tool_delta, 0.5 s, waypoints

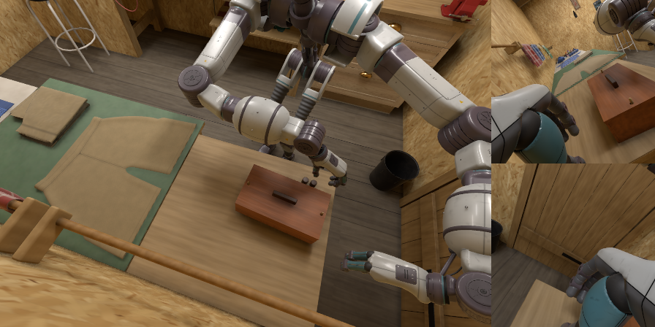R 328 813 391, 0 100 0, 91 0 -42, 41, tips 22 27 153, 33 88 154, 9 89 154. L 334 711 61, -24 97 9, 92 26 -29, 35, tips 21 -30 154, 30 -85 155, 6 -86 155. Camera 1690, 2 88 48, 100 -2 0

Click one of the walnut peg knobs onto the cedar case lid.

R484488512500500472501t500500500i500501501m500501501 L500500500500500500499t500500500i500500500m500500500
